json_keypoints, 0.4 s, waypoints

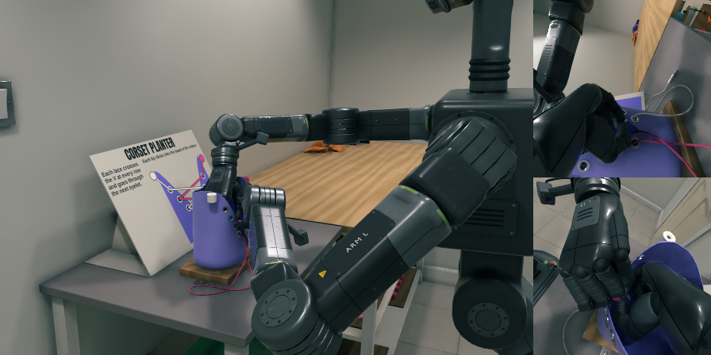R 512 -4 107, -23 -18 -96, 2 98 -19, 0, tips 17 36 105, 20 52 107, 6 43 64, -10 41 57, -22 41 52. L 491 -6 116, 67 -29 -68, 1 92 -39, 0, tips 17 -36 106, 19 -53 108, 7 -44 67, -10 -41 60, -21 -41 55. Base. Camera 13 965 500, 39 -89 -25, -92 -40 1
{"right": {"points": [539.7, 17.8, 221.7, 511.4, -13.5, 108.9, 511.8, 6.2, 105.1], "thumb": [17.4, 36.1, 105.5], "index": [19.8, 52.2, 107.5], "middle": [6.3, 43.4, 64.4], "ring": [-9.6, 41.0, 56.9], "little": [-21.6, 40.8, 52.1]}, "left": {"points": [409.9, 28.8, 197.9, 490.9, 2.9, 112.5, 490.7, -15.5, 120.3], "thumb": [17.4, -35.7, 106.4], "index": [19.3, -52.9, 108.3], "middle": [6.7, -43.6, 67.5], "ring": [-9.5, -41.3, 60.2], "little": [-21.0, -40.6, 54.5]}, "base": [0.0, 0.0, 0.000]}

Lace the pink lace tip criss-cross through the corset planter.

{"right": {"points": [538.9, 17.8, 222.2, 511.5, -14.0, 109.3, 512.0, 5.6, 105.5], "thumb": [18.5, 41.1, 104.0], "index": [19.9, 49.0, 105.3], "middle": [6.3, 44.4, 62.7], "ring": [-10.6, 42.7, 55.5], "little": [-21.2, 40.8, 52.1]}, "left": {"points": [409.3, 29.0, 197.9, 490.2, 6.7, 111.0, 490.0, -18.9, 121.8], "thumb": [17.3, -31.2, 106.6], "index": [18.3, -62.9, 108.3], "middle": [6.7, -43.5, 72.7], "ring": [-10.5, -41.3, 63.5], "little": [-21.1, -40.6, 56.5]}, "base": [0.5, 0.5, 0.000]}
